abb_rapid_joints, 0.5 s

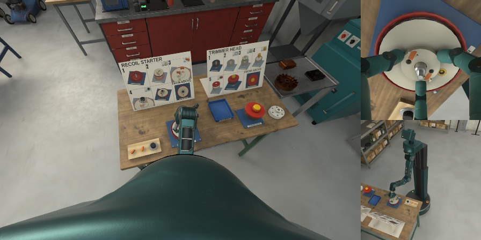R joints -1 9 107 10 -77 166, 489 23 59, 0 0 -100, -96 -28 0, 54, tips 0 -36 152, 30 17 152, -31 18 152. Torso joints 703. Base. Camera 97 6 782, 52 4 -86, 9 -100 0
MoveAbsJ [-0.7,9.4,106.6,10.2,-77.2,165.5], vmax, fine, tool0;
g_MoveTo 54.1;
Set_thumb [0.0,-35.9,151.8];
Set_index [30.3,17.5,152.0];
Set_middle [-30.5,17.6,151.9];
Set_torso [702.7];
Set_base [0.0,0.0,0.0];

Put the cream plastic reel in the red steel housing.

MoveAbsJ [-0.7,9.4,106.5,10.2,-77.0,165.5], vmax, fine, tool0;
g_MoveTo 78.2;
Set_thumb [0.0,-45.4,151.9];
Set_index [42.5,24.6,152.3];
Set_middle [-42.5,24.6,152.1];
